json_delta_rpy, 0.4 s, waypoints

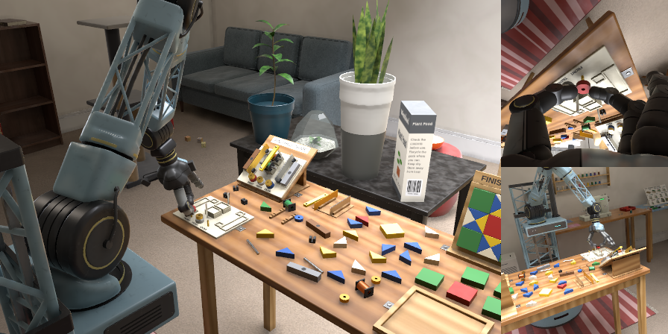R 548 331 42, 29 -13 -95, 64 76 9, 17, tips 0 -23 158, 30 111 167, 0 17 160, -30 111 168. Base. Camera -212 -713 754, 64 65 -41, 71 -71 -2

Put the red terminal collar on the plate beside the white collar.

{"arm": {"position": {"x": -2.2, "y": 1.8, "z": -6.5}, "rotation": {"roll": -1.8, "pitch": 2.8, "yaw": -0.1}, "grip": 0.09, "thumb": {"thumb_x": 0.0, "thumb_y": 0.5, "thumb_z": -0.7}, "index": {"index_x": 0.0, "index_y": -0.3, "index_z": 0.2}, "middle": {"middle_x": 0.0, "middle_y": -2.2, "middle_z": -1.0}, "ring": {"ring_x": 0.0, "ring_y": 5.7, "ring_z": -4.7}}, "base": {"forward": 0.1, "left": 0.0, "turn_left": 0.0}}
